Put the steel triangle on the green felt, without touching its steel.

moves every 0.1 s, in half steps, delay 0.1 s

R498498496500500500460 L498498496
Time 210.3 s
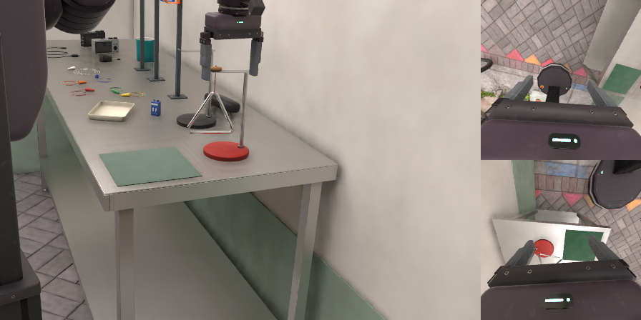C522 R498569538500600500418500443110e437461506 L342542527500600500582500557110e340462441

R499496503500500500460
R496492512500500500460
R494488526500494500500 L500500496
R492486538500488500460
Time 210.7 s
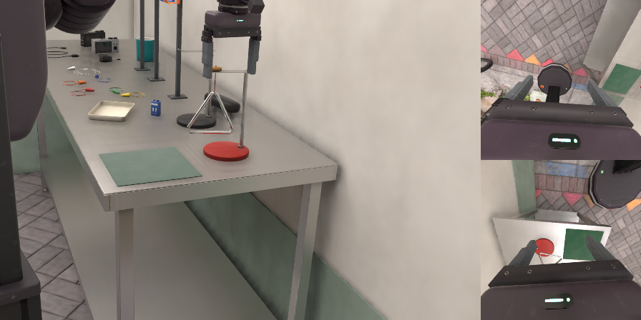C522 R498567542500600499419500442086e437461506 L342542527500600500582500557110e340462441

R491488541500480500460
R489492541502472499460
R490494539502466499460
R491496536501464502472
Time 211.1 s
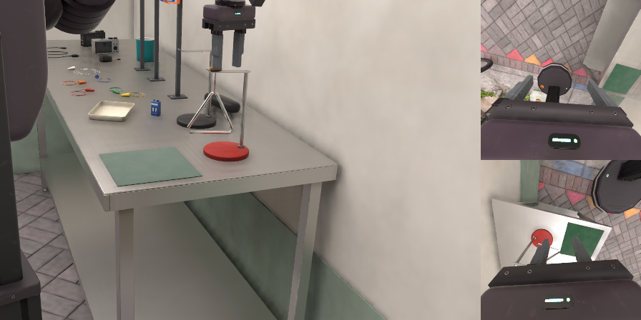C522 R495566551501600500432500427032e437463508 L342542527500600500582500557110e340462441

R493498535500464500500
R493498535500464500500
R491498536500462500500
R490498534502462499500
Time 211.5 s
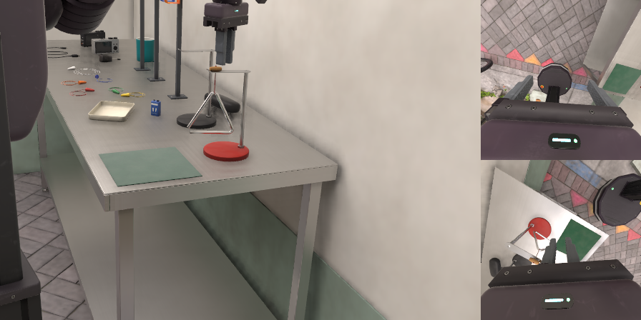C522 R494566560500600499455499411018e438466512 L342542527500600500582500557110e340461441

R492498534503464501500
R492496534501464502500
R492498534500462500500
R491498536502462499500
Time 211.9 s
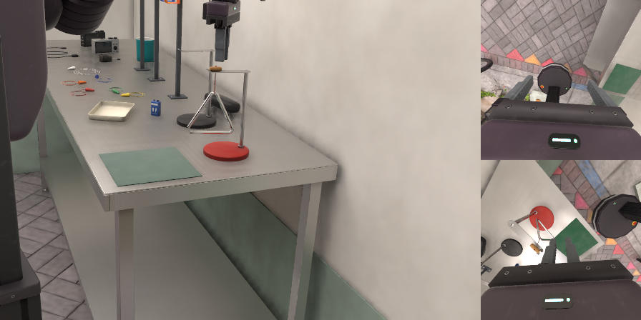C522 R492566568500600499482499402018e439469515 L342542527500600500582500557110e340461441

R491498536502464499500
R492498534500464500500
R492498534500464500500
R492498534502462499500
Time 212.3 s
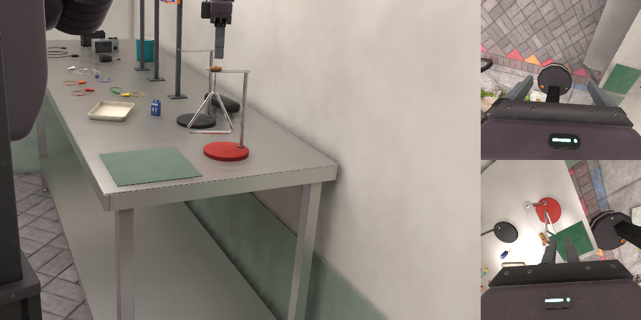C522 R490566577500600499510499401018e441473519 L342542527500600500582500557110e340461441

R493496531503466501500
R493498529501470502500
R494498522500476500500
R496498512500484500500
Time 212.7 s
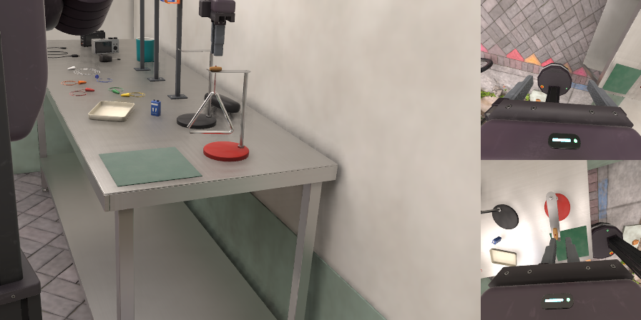C522 R489566584500600500533500406018e444477521 L342542527500600500582500557110e340461441

hold
R499498498502498499500
hold
hold
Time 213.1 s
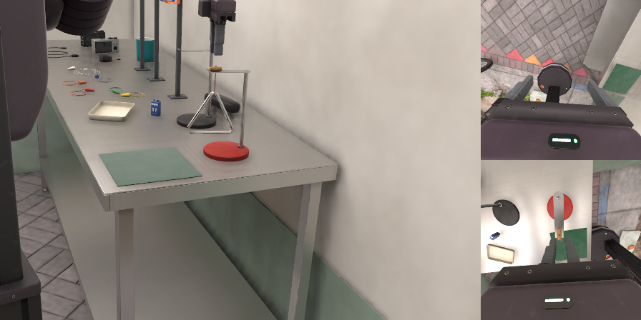C522 R489566584500600500537500407018e444477522 L342542527500600500582500557110e340461441

hold
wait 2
R500496494
R499494492
hold
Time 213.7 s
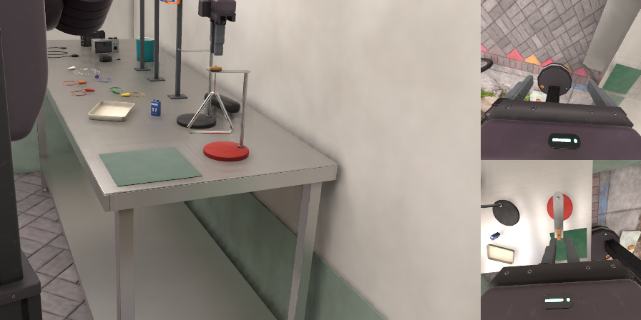C522 R489566584500600500536500407018e444477521 L342542527500600500582500557110e340461441

hold
hold
R499498498
R499500498
R499500498500502500500
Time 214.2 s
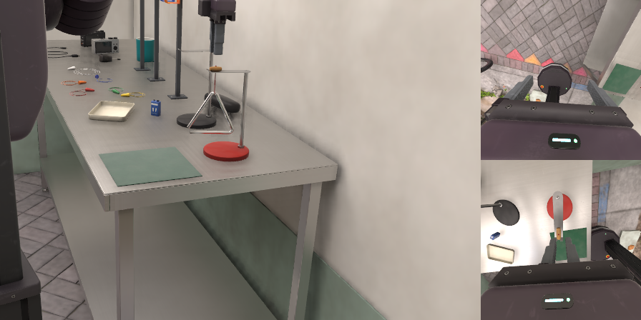C522 R489566584500600500536500407018e444477521 L342542527500600500582500557110e340461441

R500498500
R500498500500502500500
R499498498500502500500
hold
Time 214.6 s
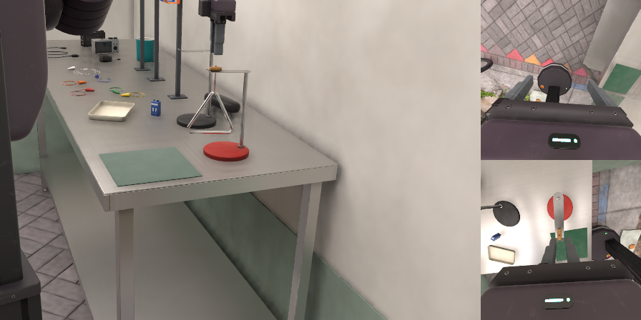C522 R489566585500600500535500406018e444477522 L342542527500600500582500557110e340461441

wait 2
R499506498500502500500
R499516498500506500500
R500528500500510500500
R500534500500510500500
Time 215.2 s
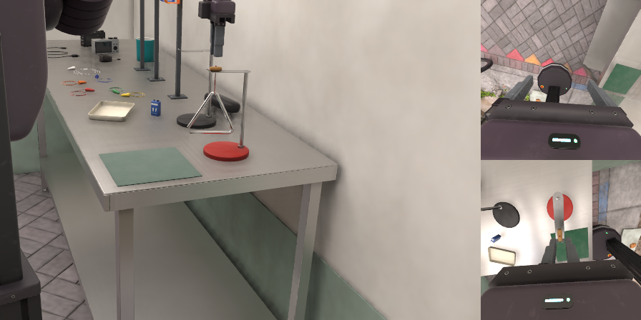C522 R489568585500600500532500405018e445479523 L342542527500600500582500557110e340461441

R502532499500506500500
R499526498500504500500
R498516496
R500510496
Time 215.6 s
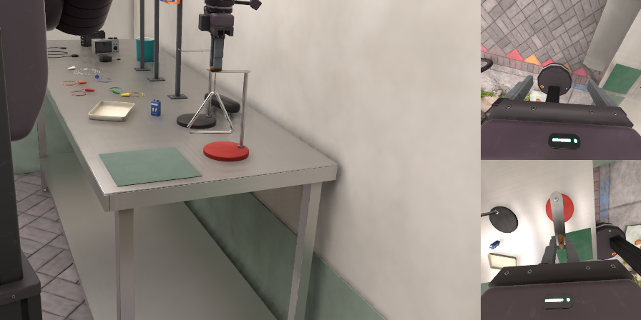C522 R489575586500600499527499404018e445482525 L342542527500600500582500557110e340461441

hold
hold
R498498496503500501482
hold
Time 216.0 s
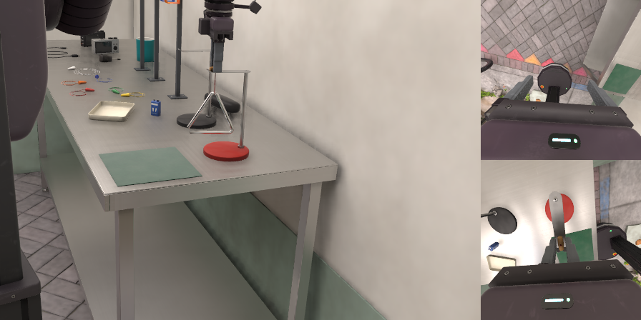C522 R489577586500600500527500404018e445482525 L342542527500600500582500557110e340461441

hold
hold
hold
hold
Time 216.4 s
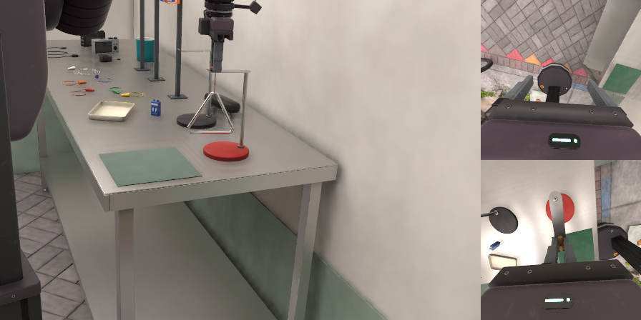C522 R489576586500600500527500404011e445482525 L342542527500600500582500557110e340461441

hold
hold
R496492495
R491484495
R484480493
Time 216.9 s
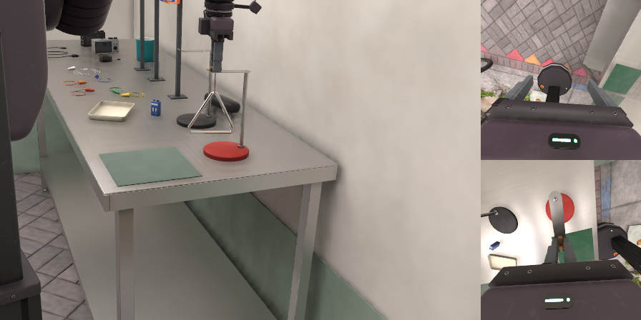C522 R489576586499600500527500404011e444481524 L342542527500600500582500557110e340461441

R478482489
R469488487 L498498496
R462496487
R451502486
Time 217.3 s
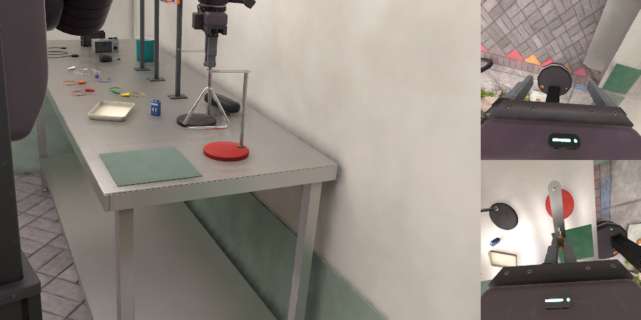C522 R483573584500600500527501404011e438478522 L342542527500600500582500557110e340461441

R442506485
R433510484
R427512485
R427514485
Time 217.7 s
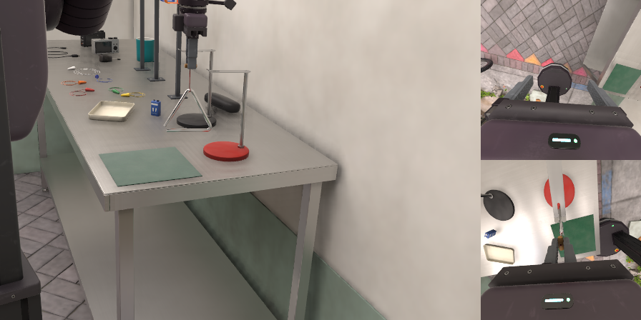C522 R470576581500600500527500404011e427477520 L342542527500600500582500557110e340461441

R427518487
R433518489
R442516490
R455512491
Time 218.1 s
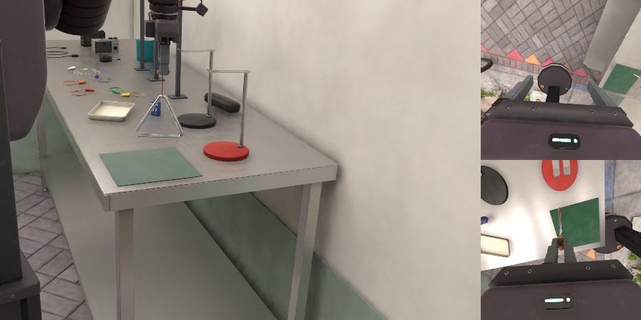C522 R455580579500600500527500404011e418477517 L342542527500600500582500557110e340461441

R465508493
R475504493
R484502493
R492500497
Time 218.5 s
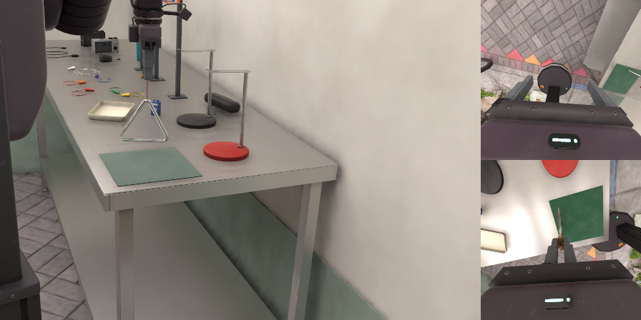C522 R448582578500600500527500404011e415477516 L342542527500600500582500557110e340461441

hold
hold
hold
hold
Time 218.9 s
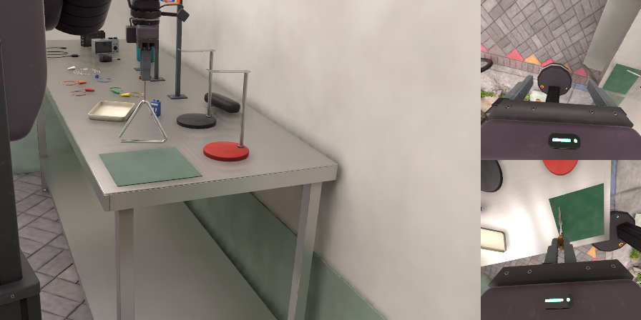C522 R447583578500600500527500404011e415477516 L342542527500600500582500557110e340461441

hold
hold
hold
hold
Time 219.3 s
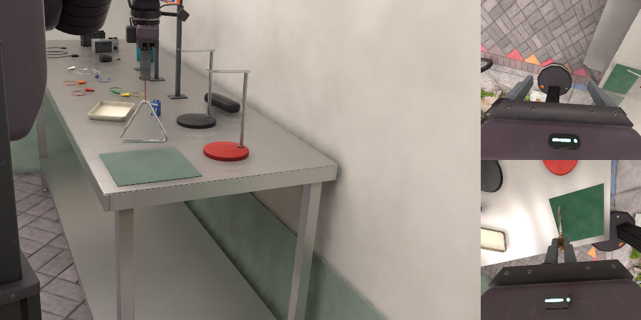C522 R447583578500600500527500404011e415477516 L342542527500600500582500557110e340461441

hold
R498502496
R500512496
R501524491
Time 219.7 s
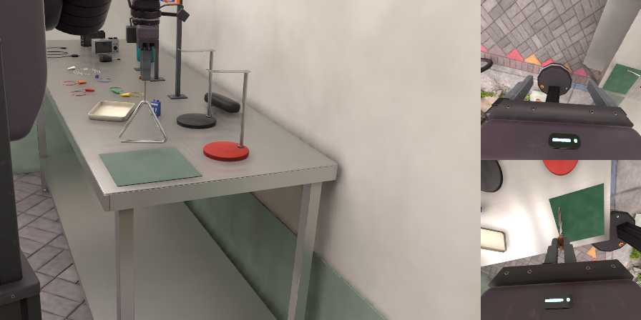C522 R447583578500600500527500404011e415478517 L342542527500600500582500557110e340461441

R504530483
R510528461
R514522440
R516520424
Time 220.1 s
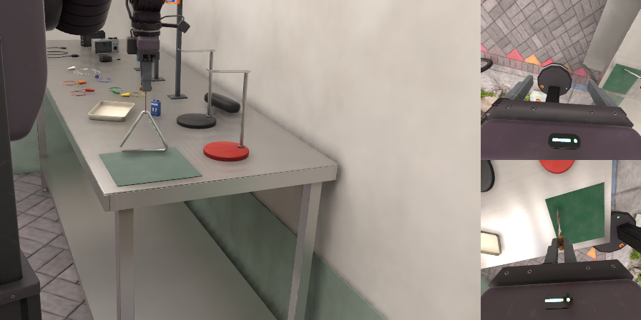C522 R449590573499600500527500404011e412480517 L342542527500600500582500557110e340461441

R518524419
R517534421
R518544428497500499500
R516554435
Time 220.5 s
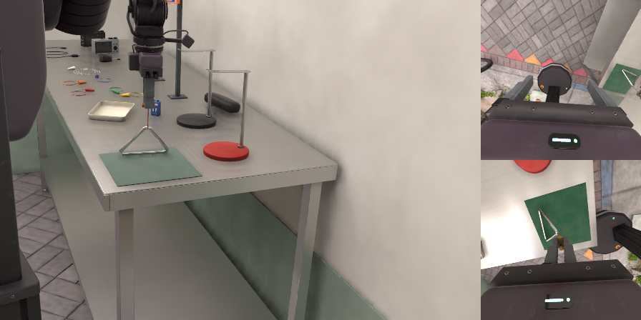C522 R453597556500600500527500404011e408482516 L342542527500600500582500557110e340462441

R515560442
R512560450
R507556460
R505552470
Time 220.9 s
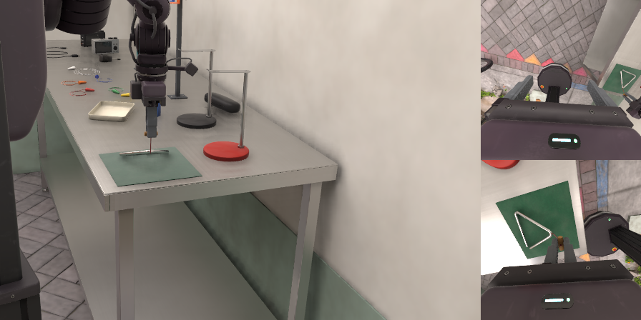C522 R456611545500600499527499404011e408489521 L342542527500600500582500557110e340462441

R503548477
R504542479
R504536479
R503526481
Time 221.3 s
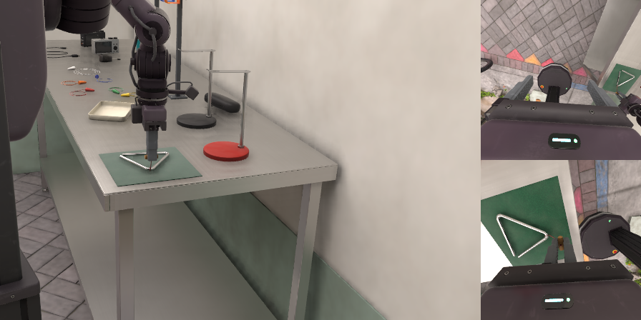C522 R457621540500600499527499404011e409497525 L342542527500600500582500557110e340462441

R504514488
hold
R500500496
hold
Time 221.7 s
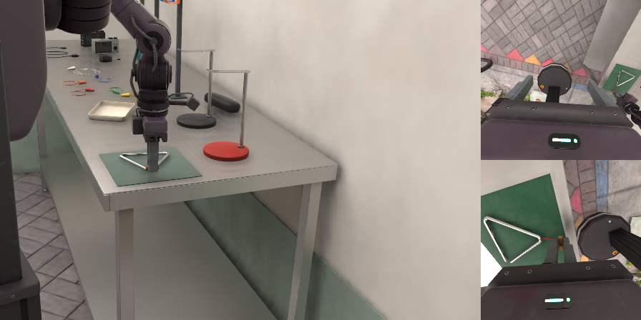C522 R458624538500600499527500404011e410498526 L342542527500600500582500557110e340462441

hold
R499502498
R498508496
R500516496
R500522496
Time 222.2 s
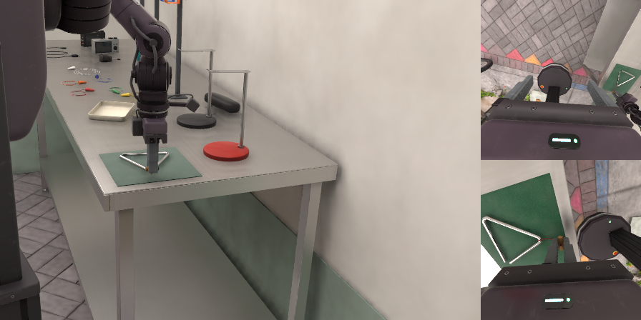C522 R457626538500600499527500404011e410500527 L342542527500600500582500557110e340462441

R500520496
R499512498
R499504498502500499500
hold
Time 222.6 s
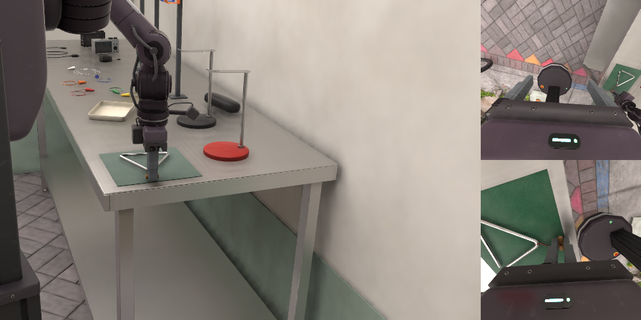C522 R458630538500600500527500404011e411503528 L342542527500600500582500557110e340462441

hold
hold
R501498497500500500513
hold
hold
